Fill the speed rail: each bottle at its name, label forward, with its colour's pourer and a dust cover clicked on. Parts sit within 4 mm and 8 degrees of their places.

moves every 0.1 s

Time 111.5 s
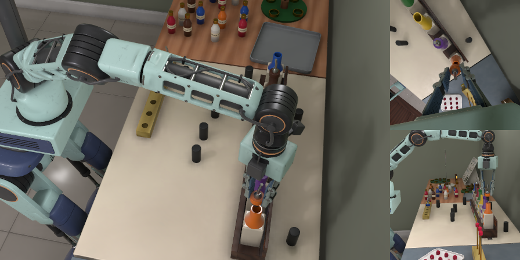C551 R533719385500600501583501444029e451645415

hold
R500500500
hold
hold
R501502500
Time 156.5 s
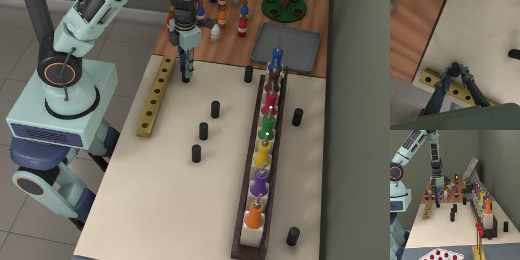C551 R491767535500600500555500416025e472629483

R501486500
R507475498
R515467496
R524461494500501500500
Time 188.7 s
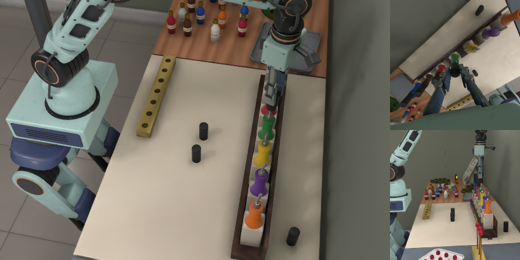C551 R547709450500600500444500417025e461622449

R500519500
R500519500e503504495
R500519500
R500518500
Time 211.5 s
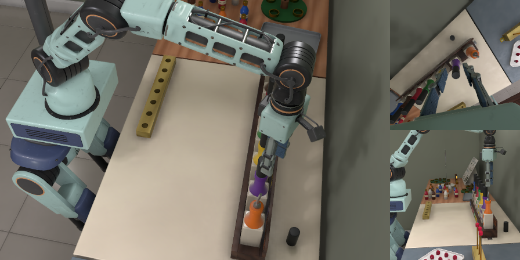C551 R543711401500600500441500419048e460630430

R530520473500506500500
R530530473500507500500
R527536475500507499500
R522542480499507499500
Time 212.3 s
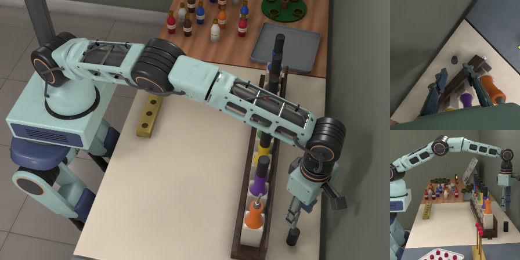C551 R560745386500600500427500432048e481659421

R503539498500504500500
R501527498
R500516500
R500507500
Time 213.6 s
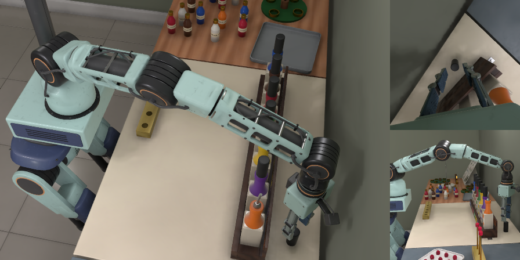C551 R560758386500600500424500435048e483666419

R500522500
R500520500
R501514500500500499460
R500507500500500499460
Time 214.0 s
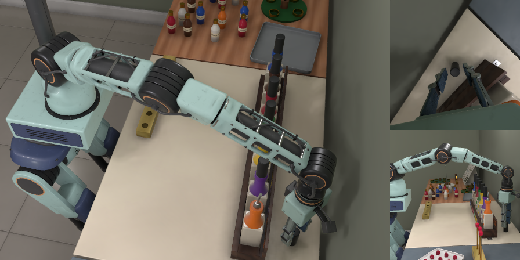C551 R561766386500600500424500435046e484670419

R499504500500500500460
R500502500500500500463
hold
hold
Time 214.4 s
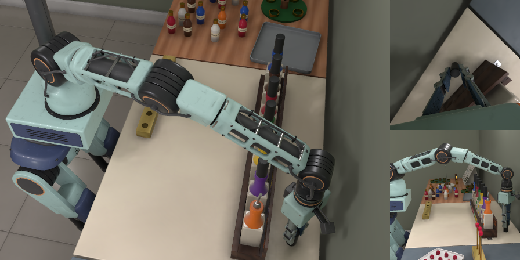C551 R561767386500600500424500435025e484670418

hold
hold
R500495500
R500487500
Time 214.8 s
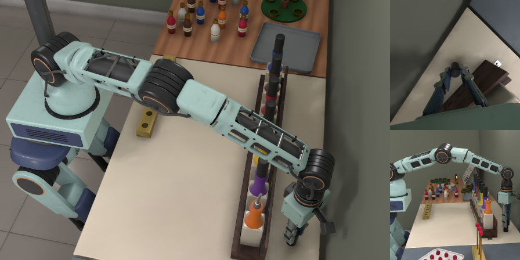C551 R561766386500600500424500435025e483669418

R500474500
R500463500
R499453500
R498449500
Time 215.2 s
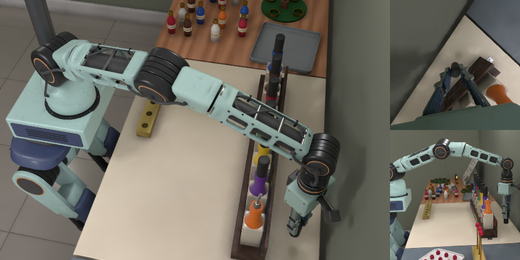C551 R560752386501600500424500435025e481662420

R497447499
R494447500
R491449500
R488448499
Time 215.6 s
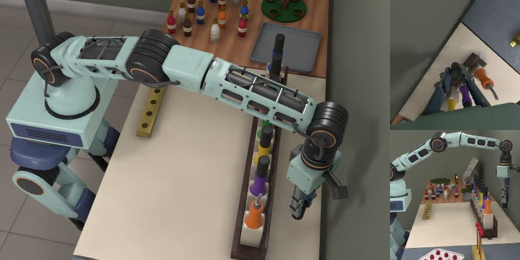C551 R558728386501600500424501435025e478653423

R484451499
R479452499500499501500
R473455499e477474501
R468460498
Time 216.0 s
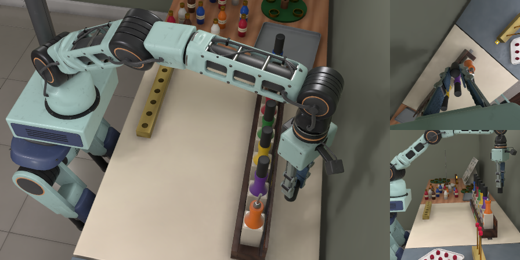C551 R549707385500600500425500434025e470642424

R466469497
R468479499
R474494499
R482507499
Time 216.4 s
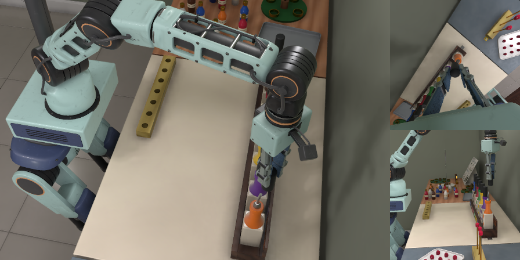C551 R535698385501600500425500434025e458631426

R491514499
R497513500
R499508500
hold
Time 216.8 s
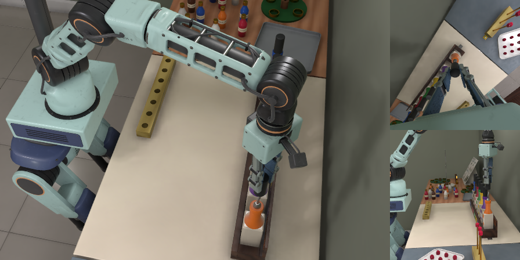C551 R533703384500600500425500434025e456630426

hold
hold
hold
R501503501
R501506501
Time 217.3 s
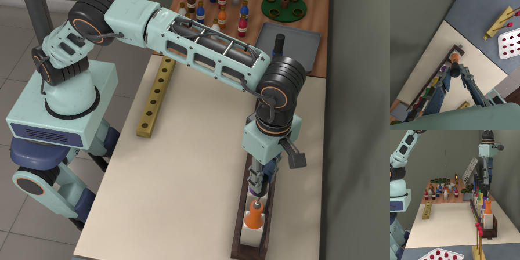C551 R533703384500600500425500434025e456629426

R501512500
R500516500
R499519500
R500519500
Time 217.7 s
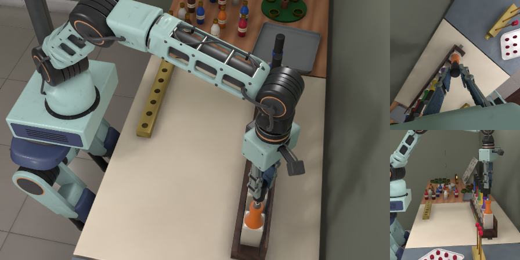C551 R533710385500600500425500434025e456630425

R500519500
R500519500
R500518500
R500518500
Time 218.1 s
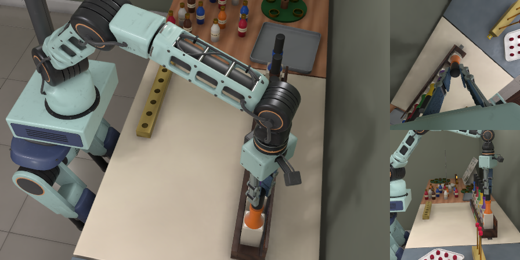C551 R533718384500600500425500434025e457631424

R500514500
R500516500
hold
R500516500
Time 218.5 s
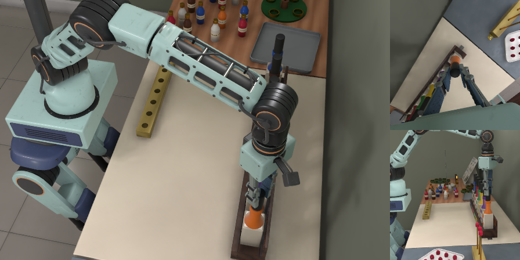C551 R533719384501600499425500434025e457631424

R500516500
hold
R500515500
R500510500
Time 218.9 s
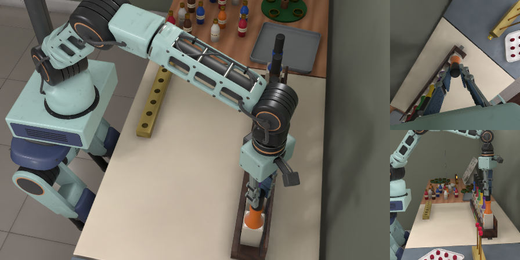C551 R533719384501600499425500434025e457631424

R500505500
R500501500
R500498500
R500497500
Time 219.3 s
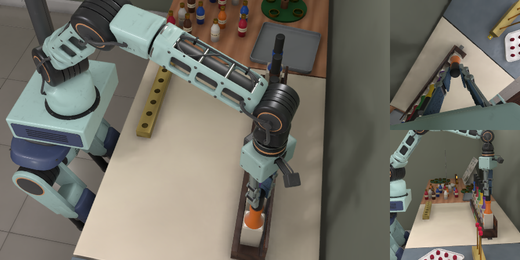C551 R533719384500600500425500434025e457631424

hold
hold
hold
R500501501
R500503500500500500523
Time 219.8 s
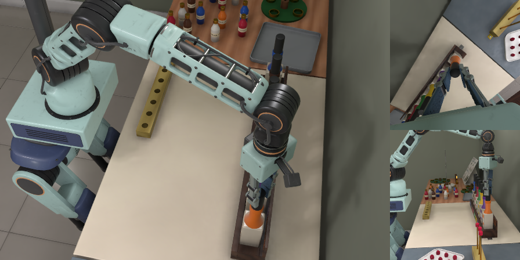C551 R533719384500600500425500434025e457631424

R500501500
R500500500
hold
hold
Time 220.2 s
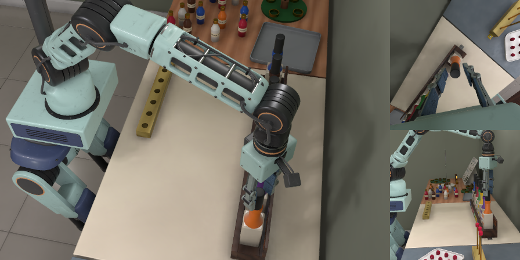C551 R533719384500600500425500434048e457631424

hold
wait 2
R500494500
R500486500
R498475500
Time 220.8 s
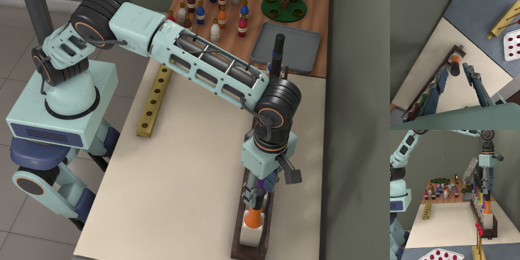C551 R533715384500600500425500434048e457631425

R495467501
R485467503e484487507
R472473506e474480510
R458482508
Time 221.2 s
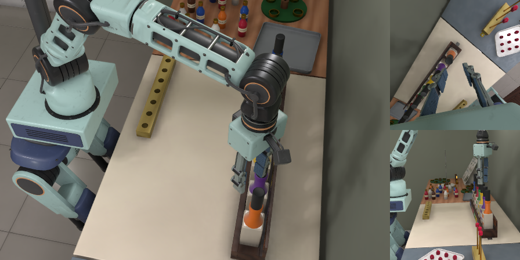C551 R524702386500600500425500434048e450625428

R451490510
R451496510
R458498508
R469500506
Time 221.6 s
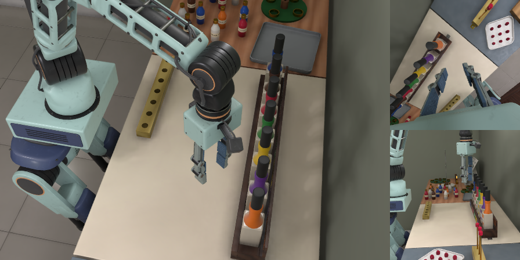C551 R505700390501600500425500434048e435614439

R481500504
R492500501
R498500500
hold
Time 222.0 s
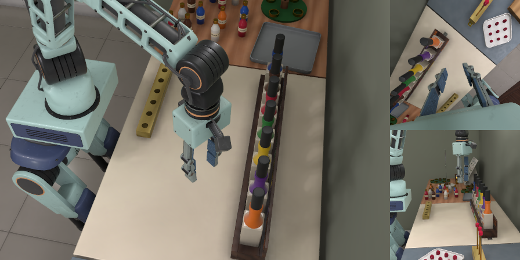C551 R501700391500600500425500434048e432612442

hold
hold
hold
hold
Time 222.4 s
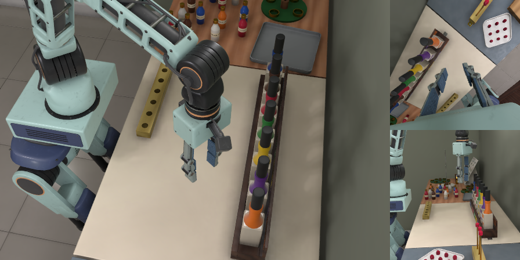C551 R501700391500600500425500434048e432613442

hold
hold
hold
hold
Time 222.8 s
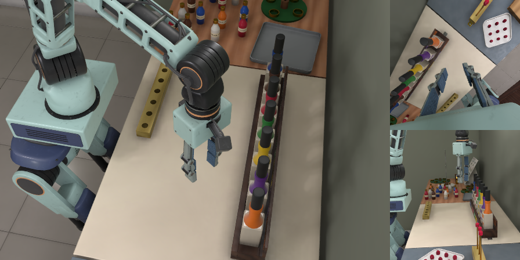C551 R501700391500600500425500434048e432613442

done
